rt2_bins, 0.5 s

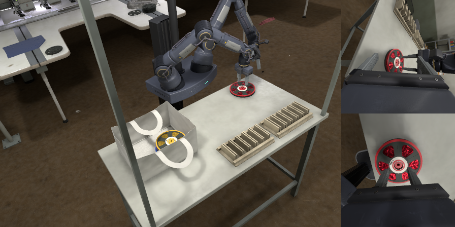R 385 182 47, -1 0 -100, 99 -11 0, 52. L 381 330 108, 60 -62 -50, -1 -63 77, 110. Base. Camera 1232 -1085 1051, -62 47 -63, 67 73 -11

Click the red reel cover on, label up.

0 128 131 128 128 128 128 135 160 165 147 193 91 125 0 128 128 128
